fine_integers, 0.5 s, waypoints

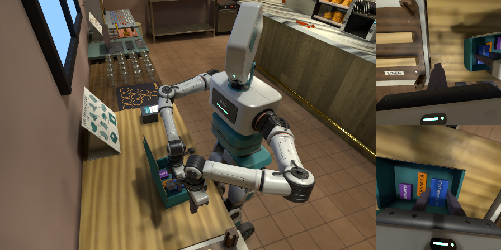R 432 83 75, 0 -1 -100, 3 100 -1, 51. L 454 300 196, 0 0 -100, -3 -100 0, 0. Base. Camera 681 703 1008, -34 -69 -64, -90 44 0
43233,8331,7482,-522,-31407,113,5079,45384,29978,19555,-31389,480,19,0,0,0,0

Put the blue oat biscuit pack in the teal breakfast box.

43182,8338,1788,-526,-31453,47,6179,45381,29974,19561,-31389,482,19,14,2,2,-1
